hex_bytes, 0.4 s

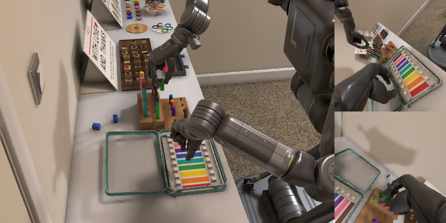R -21 651 1020, 1 100 0, -99 1 -13, 6, tips 15 36 124, 24 58 125, 6 57 125, -10 42 58, -22 41 52. L 50 718 757, -17 98 -2, 12 0 -99, 20, tips 15 -29 125, 24 -64 125, 6 -64 125, -10 -41 66, -21 -39 60. Base. Camera 851, -1 61 80, 100 1 0

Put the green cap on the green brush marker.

80288382F800800800FFF8008008008008008008008008008008008008008008008037FF7FD800800800CC8800800800800800800800800800800800800800800800800800800
